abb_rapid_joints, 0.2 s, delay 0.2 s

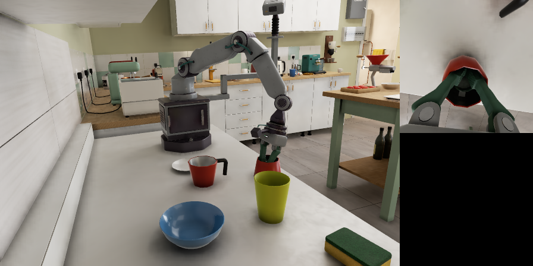R joints -25 70 78 -23 43 134, 443 144 33, 0 -30 -96, -100 0 0, 0. Camera 1132 -277 391, -92 28 -28, 30 95 -5
MoveAbsJ [-25.2,69.6,78.0,-23.3,42.5,133.9], vmax, fine, tool0;
g_MoveTo 0.0;

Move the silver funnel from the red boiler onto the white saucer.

MoveAbsJ [-23.9,68.7,79.6,-17.5,38.4,128.3], vmax, fine, tool0;
g_MoveTo 0.4;
